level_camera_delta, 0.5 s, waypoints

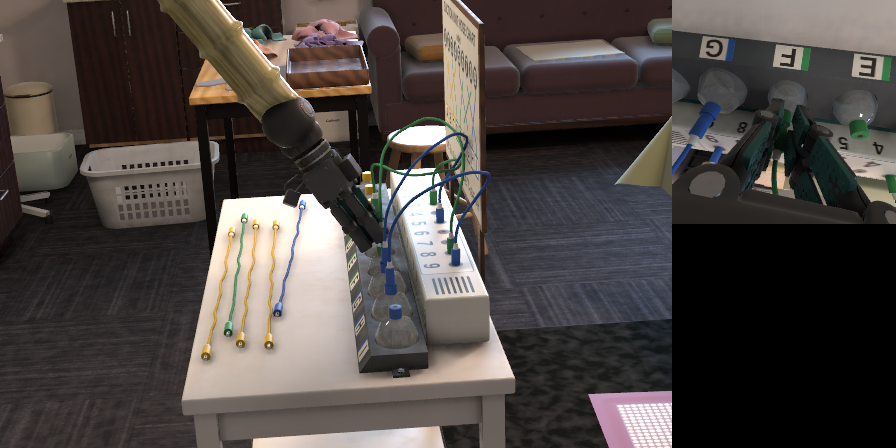R 20 623 1710, 53 84 -9, 17 -1 98, 13. Base. Camera 1515, -2 33 94, 100 6 0

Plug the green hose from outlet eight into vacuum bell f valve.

R500520500500500501494 B500500500
